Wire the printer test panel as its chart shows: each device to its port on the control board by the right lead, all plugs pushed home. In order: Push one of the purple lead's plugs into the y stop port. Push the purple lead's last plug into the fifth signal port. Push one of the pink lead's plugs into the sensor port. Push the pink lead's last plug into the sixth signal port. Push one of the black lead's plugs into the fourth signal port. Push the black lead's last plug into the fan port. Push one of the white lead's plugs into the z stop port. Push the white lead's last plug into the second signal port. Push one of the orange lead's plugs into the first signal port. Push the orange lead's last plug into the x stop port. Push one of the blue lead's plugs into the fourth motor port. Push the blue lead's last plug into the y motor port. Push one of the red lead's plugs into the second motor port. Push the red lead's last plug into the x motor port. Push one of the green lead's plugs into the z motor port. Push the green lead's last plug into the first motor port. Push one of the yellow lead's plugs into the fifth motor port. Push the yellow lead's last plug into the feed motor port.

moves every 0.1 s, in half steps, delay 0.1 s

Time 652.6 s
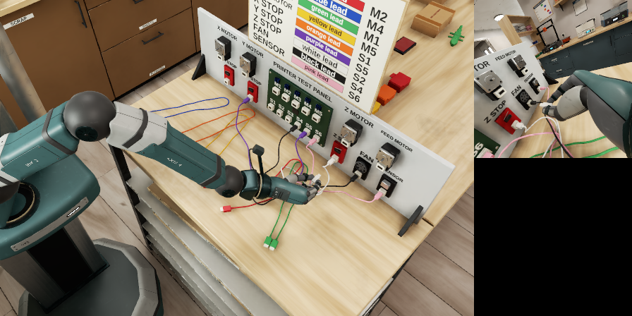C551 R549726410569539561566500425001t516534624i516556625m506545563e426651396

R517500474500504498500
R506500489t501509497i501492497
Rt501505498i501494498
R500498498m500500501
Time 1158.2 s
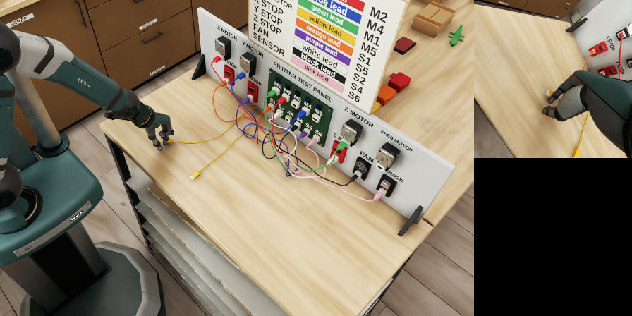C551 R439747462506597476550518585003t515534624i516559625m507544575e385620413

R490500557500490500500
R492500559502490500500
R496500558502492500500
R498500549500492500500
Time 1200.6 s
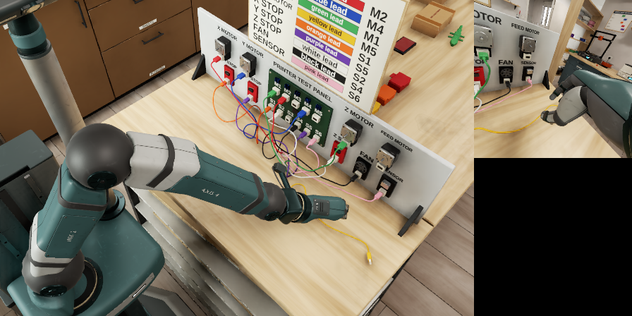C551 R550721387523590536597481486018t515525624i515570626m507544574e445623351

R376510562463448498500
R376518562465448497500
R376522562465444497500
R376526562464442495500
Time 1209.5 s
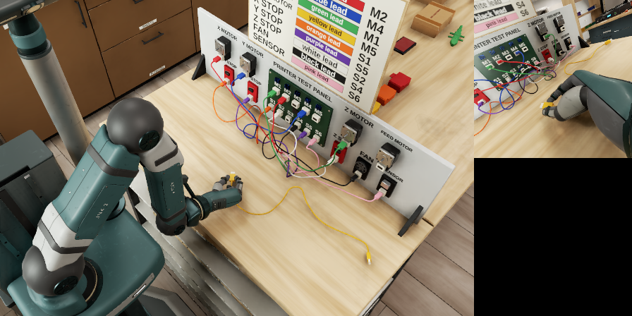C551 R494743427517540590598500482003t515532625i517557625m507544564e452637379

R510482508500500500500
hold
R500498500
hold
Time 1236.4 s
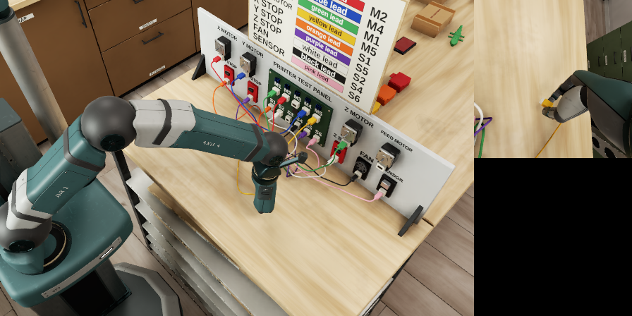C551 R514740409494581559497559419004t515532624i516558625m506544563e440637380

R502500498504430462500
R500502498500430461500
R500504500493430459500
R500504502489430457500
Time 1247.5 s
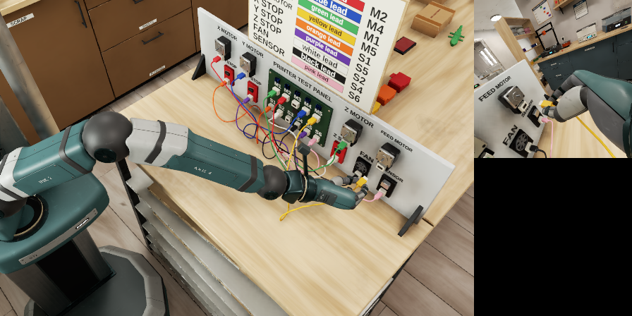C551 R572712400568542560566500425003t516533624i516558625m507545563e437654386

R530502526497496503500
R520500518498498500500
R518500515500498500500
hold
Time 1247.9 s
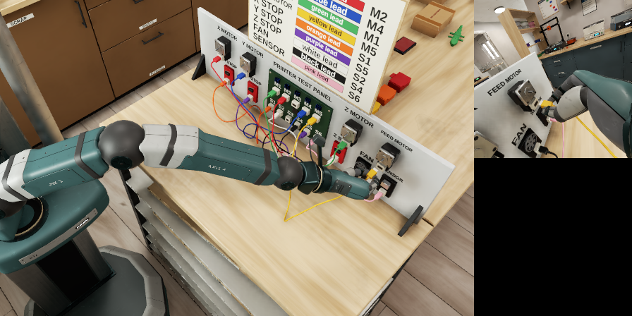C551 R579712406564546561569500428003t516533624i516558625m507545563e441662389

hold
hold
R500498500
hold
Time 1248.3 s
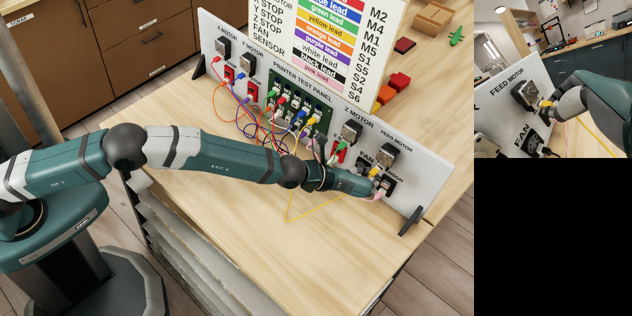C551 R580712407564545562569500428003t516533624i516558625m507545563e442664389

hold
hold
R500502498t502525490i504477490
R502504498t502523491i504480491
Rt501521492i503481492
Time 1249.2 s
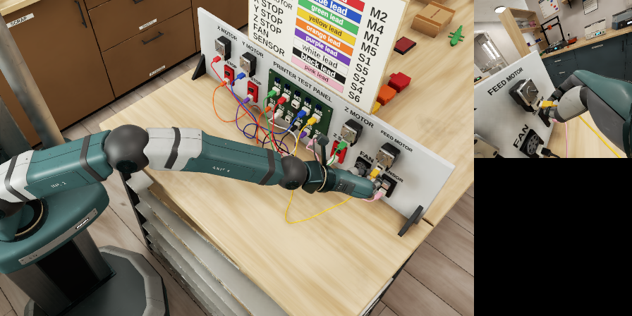C551 R581713407564545562569500428003t513534624i516559626m507545562e443666389

R502500502
R501500504t503516495
R500500502
hold
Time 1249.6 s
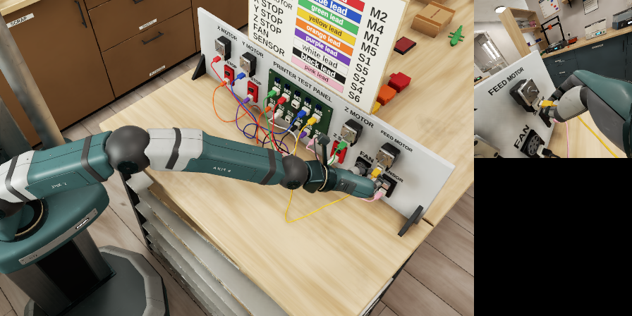C551 R582713408564545562569500428003t515534624i516559626m507545562e443666389

hold
hold
hold
hold
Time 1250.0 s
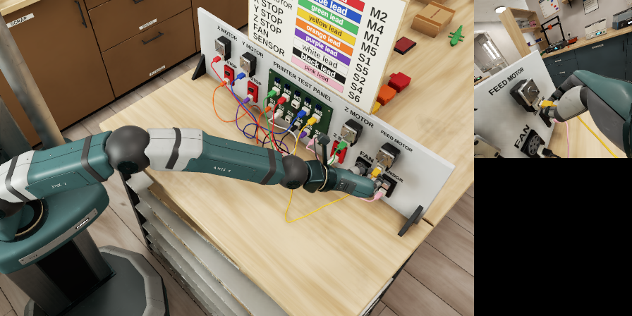C551 R582713408564545562569500428003t515534624i516559626m507545562e443666389

hold
R500500502
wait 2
R500498502
hold
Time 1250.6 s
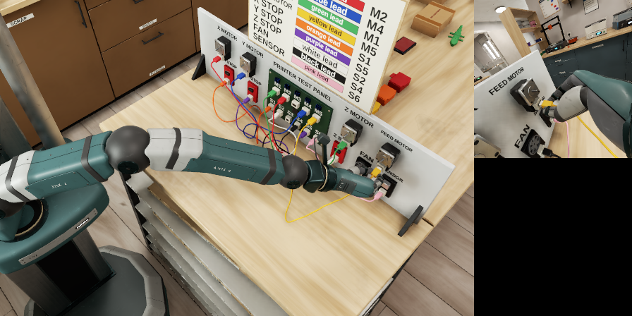C551 R582713408564545562569500428003t515534624i516559626m507545562e443667389

hold
hold
Ri503483494
hold
R500498502t503516495
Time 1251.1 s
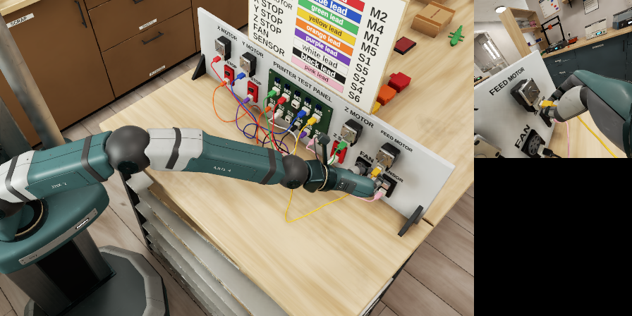C551 R582713408564545562569500428003t515534624i516559626m507545562e443667389

R500498502502500502500
R501496504
R501496504502500502500
R502496502502500502500
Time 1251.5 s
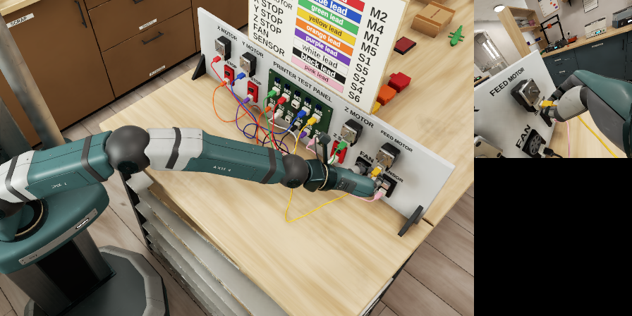C551 R582713408564545562569501428003t515534624i516559626m507545562e443667390

R502496502502500502500
R501496504502500502500
R501496506502500502500
R504496507503500503500
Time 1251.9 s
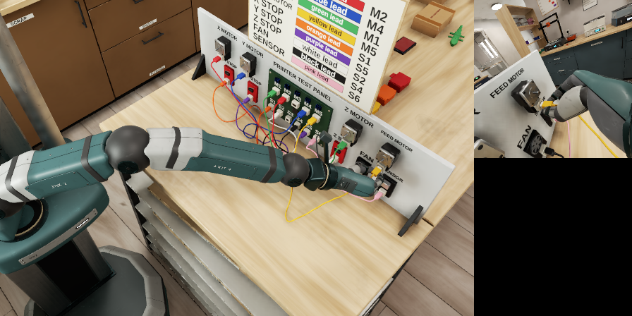C551 R582712408564545562569504427003t514534624i516559626m507545562e443667390

R504498507503500503500
R504498509504500501500
R506498509504500501500
R506498509
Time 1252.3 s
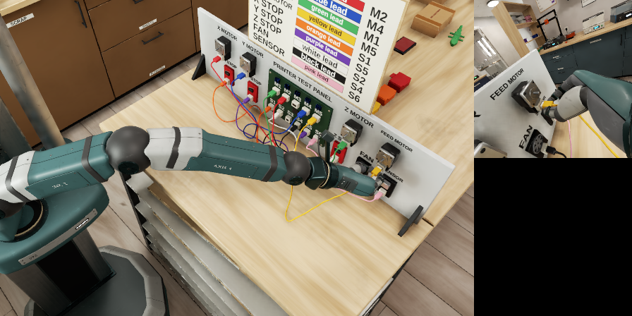C551 R582712408563545563568506427003t514534624i516559626m507545562e443667390

R504498509
hold
Rt507515495
hold
hold
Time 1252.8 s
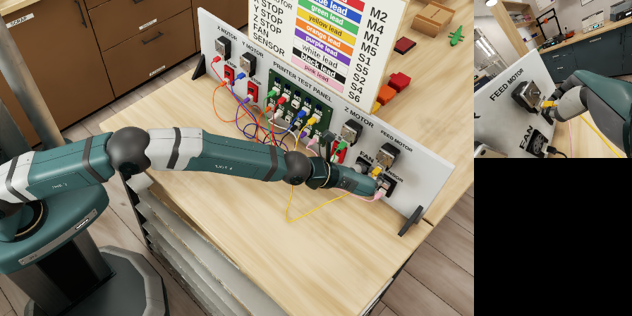C551 R582712408563545563568507427003t513535624i516560626m507545562e443668390

R503498514505502505500t508522491i505475489m500500501
R501498516510504508500t508528488i506469485
R503498516508502507500i507468484
R506500517502500502500t508527488
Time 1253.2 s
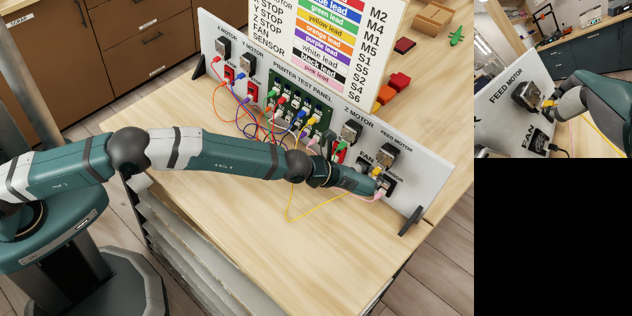C551 R582712409562545564566512426002t513536623i515560626m507545563e443668390

R507498515497496497500
R508494517492494492500
R508492519492494492500
R507492521494496493500t506527488m500500499
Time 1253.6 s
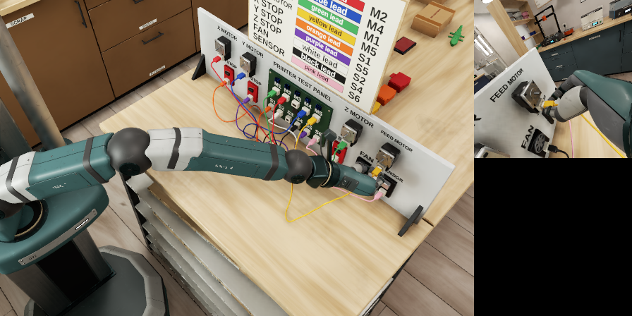C551 R583712409562545563568509427002t512536623i515560626m507545563e443668390

R505498521500498500500
R500500520507500505500
R502502518512504508500
R503502516512504510500t506528488i507466484
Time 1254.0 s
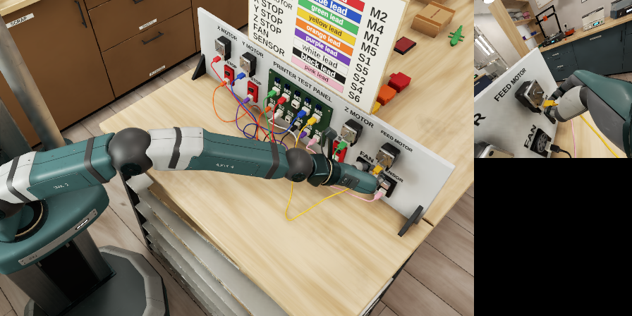C551 R583712410562545564568510427001t512537623i515561626m507545562e444669390

R503502516508502507500
R503500514
R503500516497496497500
R501500516495496495500
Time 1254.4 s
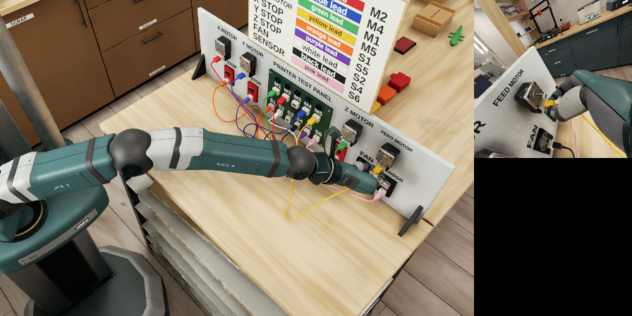C551 R583712410562545565565517426001t511537623i515561626m507545562e444670390

R501500516495496495500
hold
hold
R500502510497498497500t506521492i505473489
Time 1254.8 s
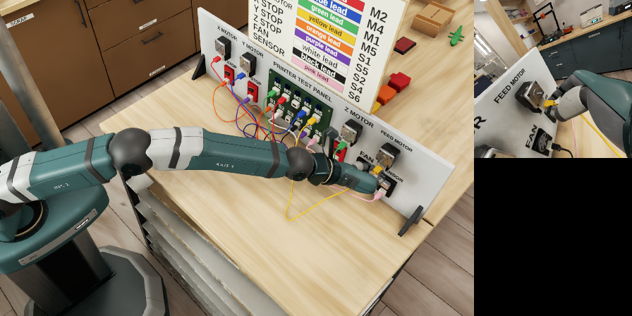C551 R583712410562545564567513427001t511537623i515561626m507545562e444669390

R499502506492496493500t502507498i502490498
R498502502492496493500t500499500i500501500
R496502501492496493500t499497500i499503500
R498502500t499495500i499504499
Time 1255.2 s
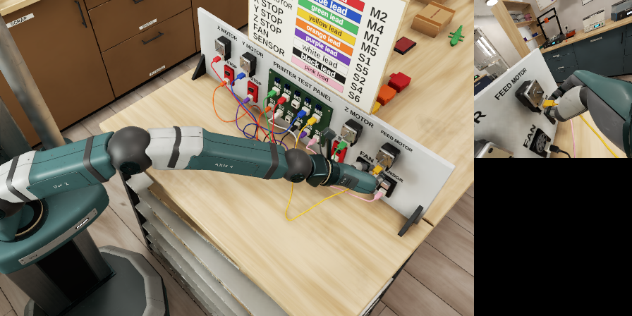C551 R583712410563545564568508427003t512536624i515563627m507545562e443668390

Rt501493500i500504498m500499505
R499500496t502495500i500502498m500499504
Rt503497501i500500499m500499508
R500500498500500500500i500498500m500500504
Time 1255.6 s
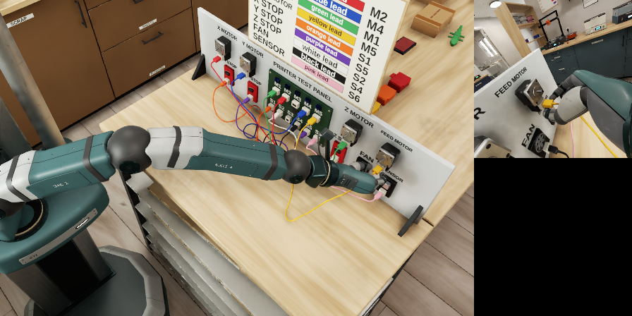C551 R583712410563545563569505428011t513530624i515567625m507544566e443668390

hold
Rm500500502
R498498502m499500503
Rt501500500m499500504
Rm499500504
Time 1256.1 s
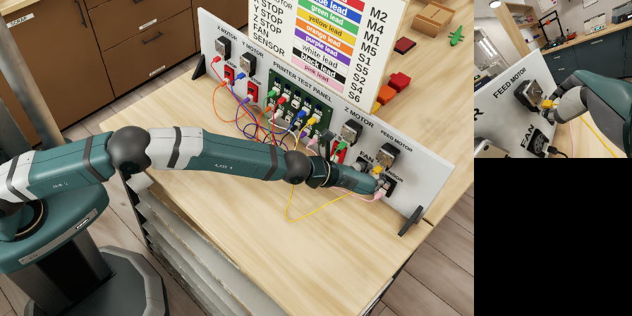C551 R582712409563546563569505428011t514529625i515565625m507543571e443667390

Rm500501505
hold
Rm500501503
hold
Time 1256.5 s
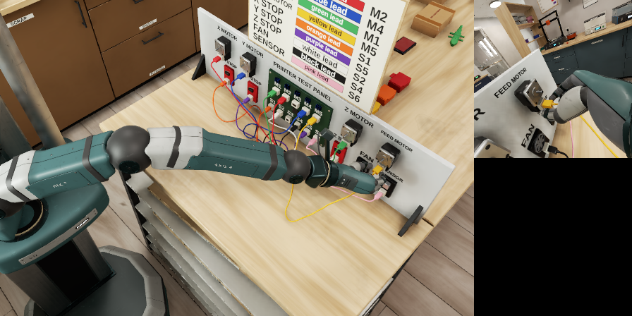C551 R582712410563545563569505428011t515529625i515565625m506544575e443667390

R500500498
R492492493
R484480485500502500500t500493500i500506500m500500499
R475472481t500489500i500510500
R467468479500502500500m500500498
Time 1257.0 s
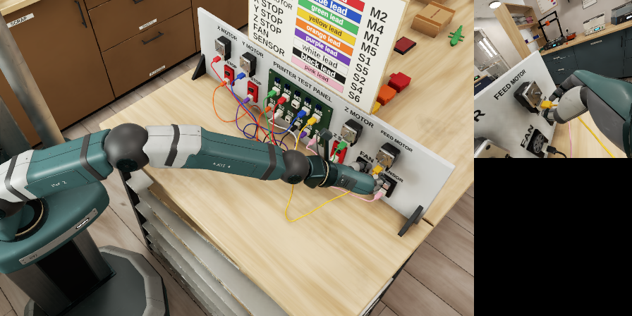C551 R581711409563546563569505427011t515529625i515565625m506544577e442664389

R452462476497502503500
R438456479489498506500t500498500
R432462498473488516500
R432474519459476527500
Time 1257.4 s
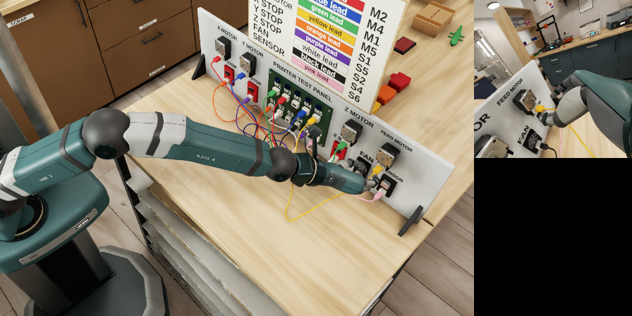C551 R573704404564547561567504426026t515519625i515575625m506544575e434650387

R438484534452468533500
R445490539452464533500
R455496538457462530500
R465502536463464527500
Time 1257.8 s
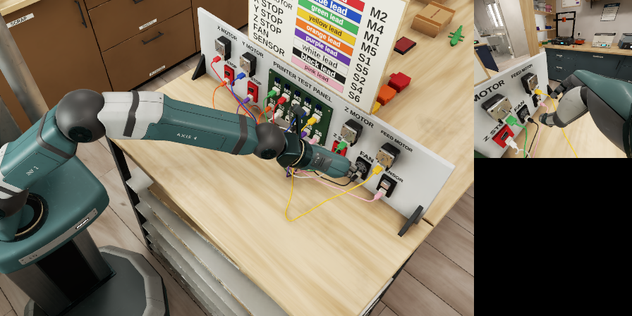C551 R559700407543573553579498439027t515518625i515575625m506544575e427641389

R475504528474472520500
R484504520485482514500
R492502512493490506500
R497500505
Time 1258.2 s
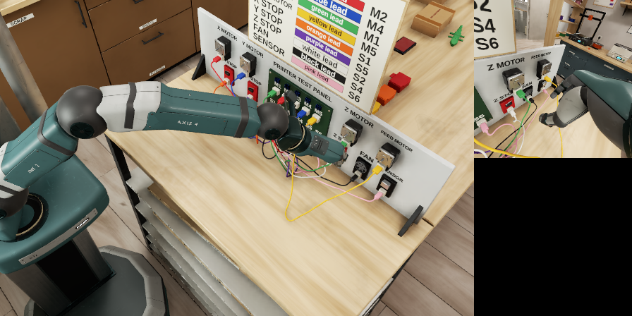C551 R551701413518590540591499460027t515518625i515575625m506544575e427641391

hold
R500498500500500502500
hold
R500500500500500500500
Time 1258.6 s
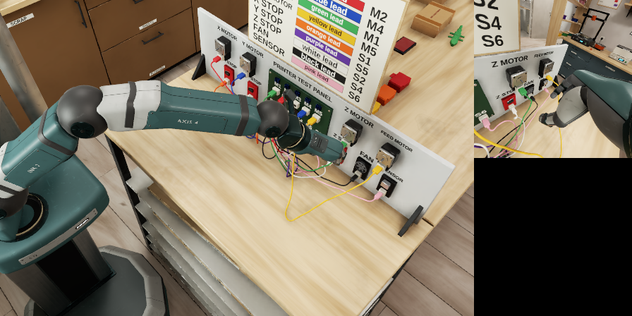C551 R550701413517591539592500461027t515518625i515575625m506544575e427641391

hold
hold
R484498510500498500500
R466494524498494500500
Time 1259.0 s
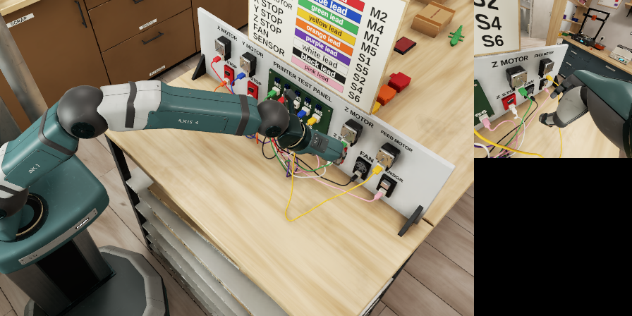C551 R550701413517591539592500461027t515518625i515575625m506544575e427641391

R441488539498490500500
R422484554496486501500
R412484564497484503500
R407484569497482503500
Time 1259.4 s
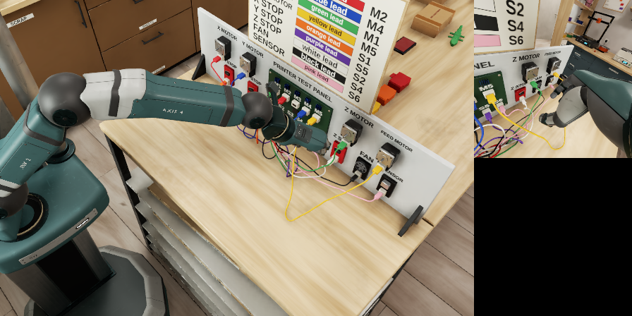C551 R539699420514591538594499467027t515518625i515575625m506544575e418633393

R408488575497480503500
R411494581497480503500
R419500589497478503500
R425504596497476503500
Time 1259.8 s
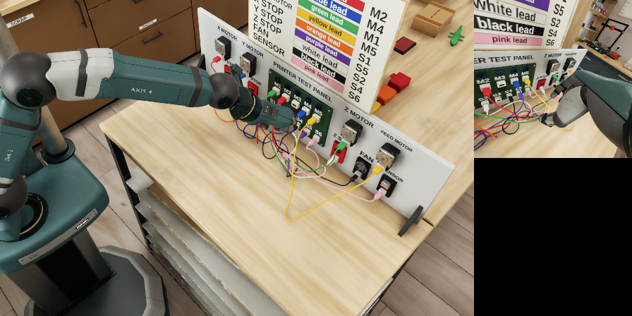C551 R520697435509592537598499480027t515518625i515575625m506544575e405624395

R430510601497476503500
R434514602496476501500
R440516599496476501500
R445514594498478500500
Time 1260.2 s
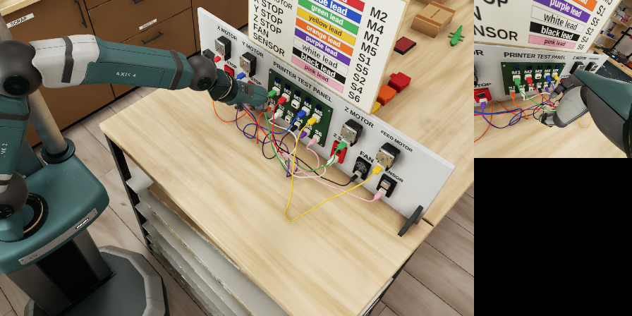C551 R506699451502593536600500495027t515518625i515575625m506544575e399622399

R457512575498484500500
R470508550500488500500
R485504526
hold
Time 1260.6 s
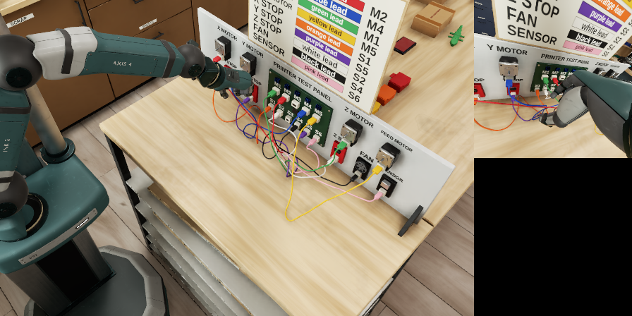C551 R496702469497594534600499510027t515518625i515575625m506544575e397622403

hold
hold
R492492490500502502500t500494500i500506500
R484486473502504502500t500482500i500518500
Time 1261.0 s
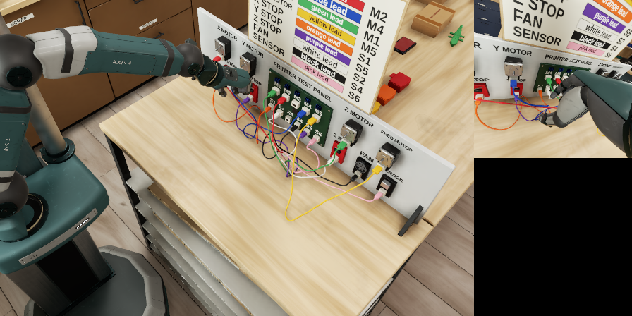C551 R495702470497594534599499510027t515518625i515575625m506544575e397622404

R474476455502508500500t500480500i500520500
R467468442504510499500
R463466434504512501500
R461466433504512501500
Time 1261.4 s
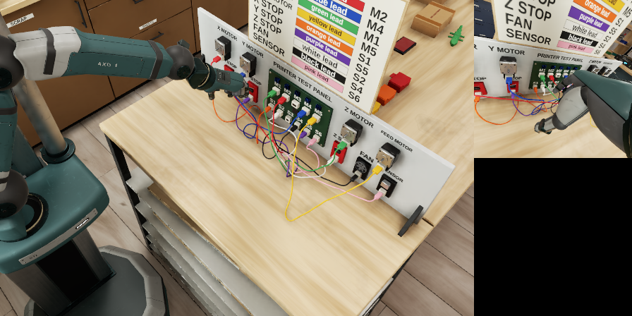C551 R490697462499593536600499505055t515500625i515595625m506544575e390618398

R463464432504512501500
R463464432502514502500
R462466430502514502500
R460466431502514502500
